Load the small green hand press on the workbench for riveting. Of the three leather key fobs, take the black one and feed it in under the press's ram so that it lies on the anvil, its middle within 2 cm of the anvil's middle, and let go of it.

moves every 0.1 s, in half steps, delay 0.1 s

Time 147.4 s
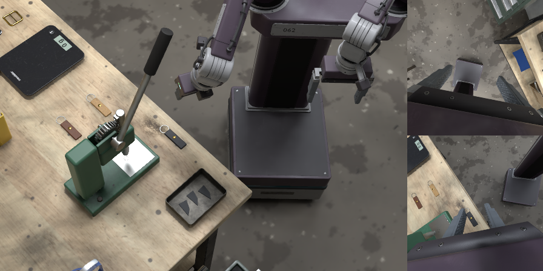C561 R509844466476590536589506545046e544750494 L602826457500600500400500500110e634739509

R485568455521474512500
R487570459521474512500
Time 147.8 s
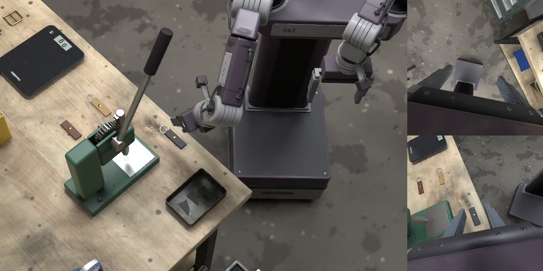C561 R506858457462581545579503561046e545771479 L602826457500600500400500500110e634739509

R492556475515478509500
R495542484512484507500
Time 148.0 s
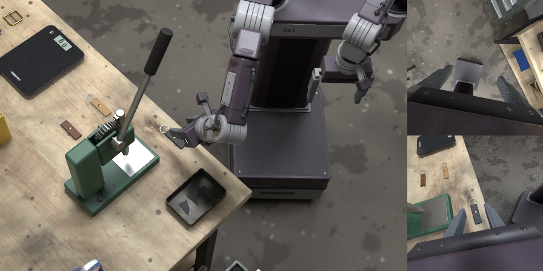C561 R505865454456576547574501568046e547780476 L602826457500600500400500500110e634739509

R499522492506490504500
hold
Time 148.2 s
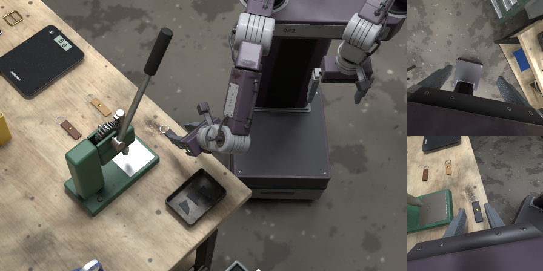C561 R505868452453574548571499570046e548785474 L602826457500600500400500500110e634739509

R500500502
hold
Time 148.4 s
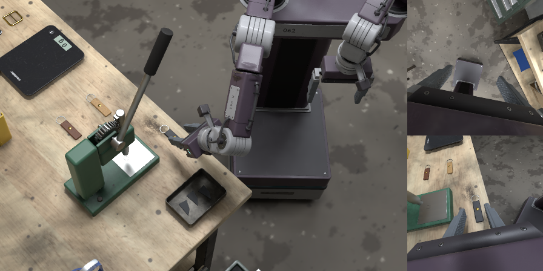C561 R504868452452574547571500571046e548785474 L602826457500600500400500500110e634739509

hold
hold
hold
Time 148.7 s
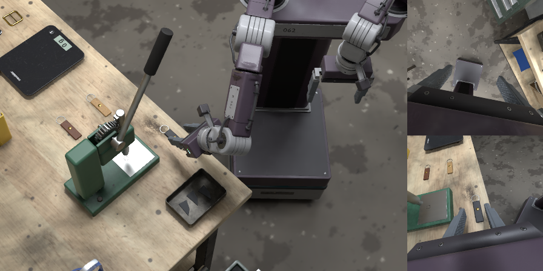C561 R504868452452574547571500571046e548785474 L602826457500600500400500500110e634739509

R504494502
hold
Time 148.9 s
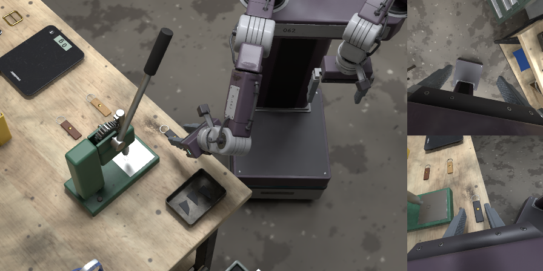C561 R504868452452574547571500571046e548785474 L602826457500600500400500500110e634739509

R504496504
hold
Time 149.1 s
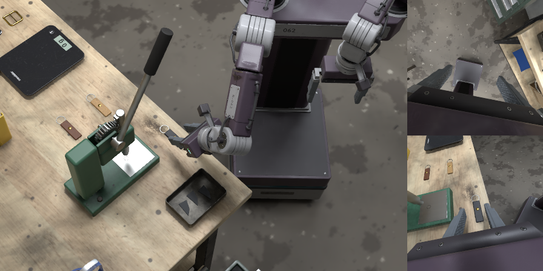C561 R505868452452574547571500571046e548785474 L602826457500600500400500500110e634739509

R502498502
R502500502
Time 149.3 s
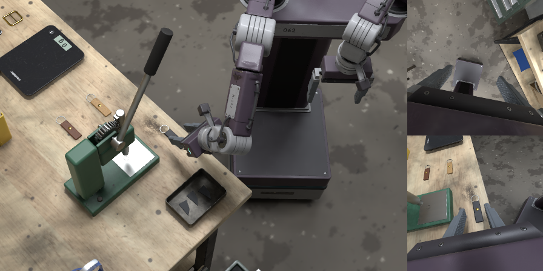C561 R505868452452574547571500571046e548785474 L602826457500600500400500500110e634739509

R502512506
R501526508
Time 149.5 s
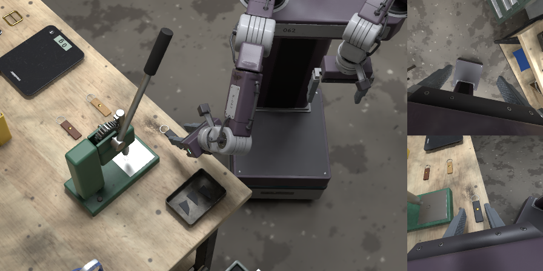C561 R505869453452574547571500571046e548785474 L602826457500600500400500500110e634739509

R502536506
R502540504
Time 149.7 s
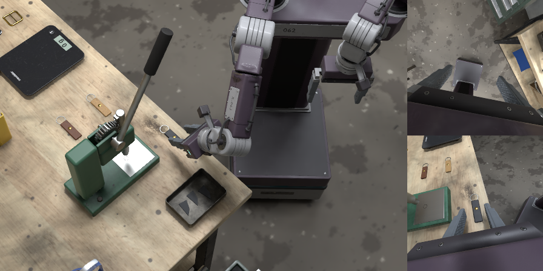C561 R505873453453574547571500571046e548788474 L602826457500600500400500500110e634739509

R502536502
R502528502
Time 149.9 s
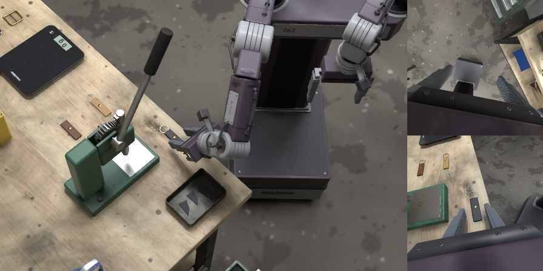C561 R505876453453574548571500571046e548790474 L602826457500600500400500500110e634739509

R502518500
R502510502
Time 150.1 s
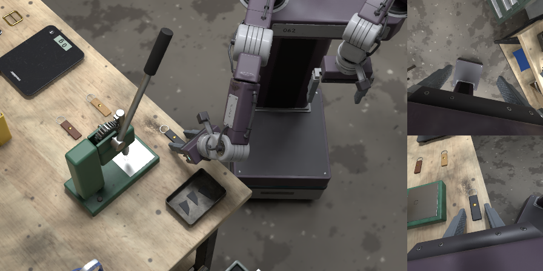C561 R505880453453574548571500571046e547794473 L602826457500600500400500500110e634739509

R502504502
hold
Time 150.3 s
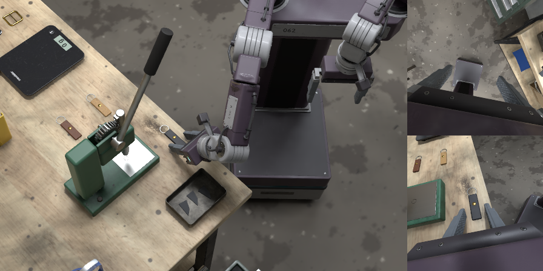C561 R505880453452574547571500571046e547794473 L602826457500600500400500500110e634739509

R502498502500498500460
R502498502500498500460
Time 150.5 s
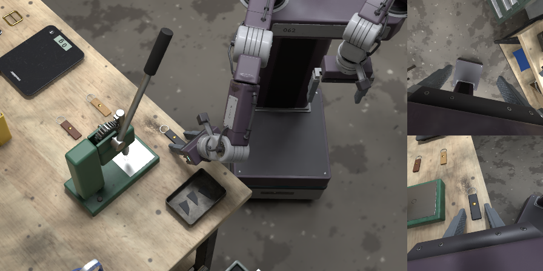C561 R505880453452574547570500571046e547794473 L602826457500600500400500500110e634739509

R502498502500500500460
R500498502500500500470
